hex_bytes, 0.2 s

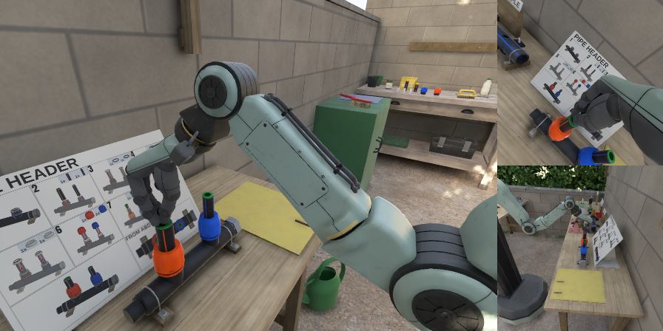R -154 283 380, -3 100 1, -93 -3 36, 0, tips 19 50 148, 30 60 149, 8 60 149, -13 50 70. Base. Camera 475, 1 43 90, 100 -2 0

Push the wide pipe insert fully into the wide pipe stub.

7F480279A800800800FFF80181A7FF7FA7F47FE8008008007FF80D7F6800800800
